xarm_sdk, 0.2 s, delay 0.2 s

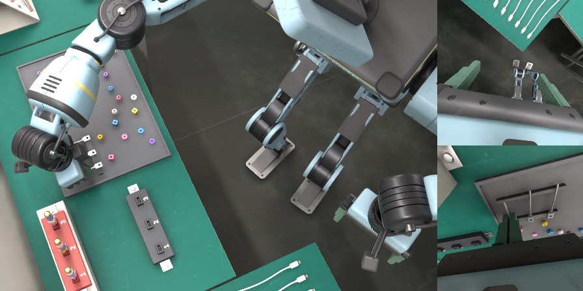R 630 -277 832, -30 14 -94, -42 -91 0, 1. L 426 284 1056, 0 0 -100, 0 -100 0, 110. Base. Camera 833 216 2099, -32 -22 -92, -64 76 4
right.set_servo_cartesian([629.8, -276.7, 832.5, -180.0, 19.1, -25.0])
right.set_gripper_position(10)
left.set_servo_cartesian([426.5, 283.9, 1055.6, -180.0, 0.0, 0.0])
left.set_gripper_position(850)
base.move(0.0, 0.0, 0.0)

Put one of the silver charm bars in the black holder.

right.set_servo_cartesian([626.4, -243.8, 874.6, -179.7, 5.6, -25.1])
right.set_gripper_position(3)
left.set_servo_cartesian([426.1, 284.0, 1055.8, -180.0, 0.0, 0.0])
base.move(0.0, -0.1, 0.0)
